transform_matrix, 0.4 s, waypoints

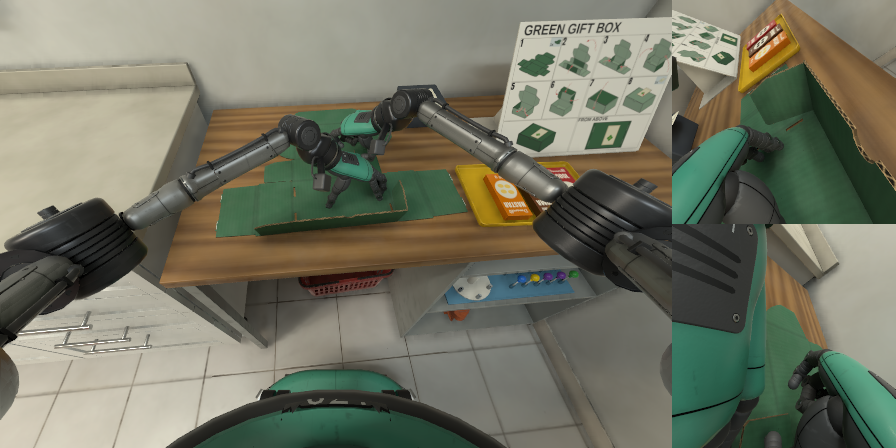R 663 -44 32, 23 -1 -97, 47 87 11, 33, tips 19 14 109, 15 80 110, 6 44 74, -10 40 66, -22 39 60. L 520 -46 13, 2 -2 -100, -22 97 -2, 96, tips 15 15 122, 21 -106 124, 4 -114 123, -13 -107 122, -28 -104 102. Base. Head 0 49. Camera 122 0 480, 57 0 -82, 0 -100 0
right matrix: -0.850 0.472 0.232 0.663 0.484 0.875 -0.006 -0.044 -0.206 0.107 -0.973 0.032; gripper: 0.033; thumb: 0.019 0.014 0.109; index: 0.015 0.080 0.110; middle: 0.006 0.044 0.074; ring: -0.010 0.040 0.066; little: -0.022 0.039 0.060
left matrix: -0.974 -0.224 0.023 0.520 -0.224 0.974 -0.018 -0.046 -0.019 -0.023 -1.000 0.013; gripper: 0.096; thumb: 0.015 0.015 0.122; index: 0.021 -0.106 0.124; middle: 0.004 -0.114 0.123; ring: -0.013 -0.107 0.122; little: -0.028 -0.104 0.102
base: 0.000 0.000 0.000
head: -0.001 0.850

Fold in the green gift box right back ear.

right matrix: -0.850 0.472 0.234 0.664 0.485 0.875 -0.003 -0.036 -0.206 0.111 -0.972 0.018; gripper: 0.035; thumb: 0.014 0.012 0.110; middle: 0.006 0.044 0.075; ring: -0.010 0.040 0.065; little: -0.021 0.040 0.060
left matrix: -0.975 -0.222 0.007 0.519 -0.222 0.975 -0.003 -0.041 -0.006 -0.004 -1.000 -0.004; gripper: 0.094; thumb: 0.018 0.002 0.126; middle: 0.005 -0.095 0.127
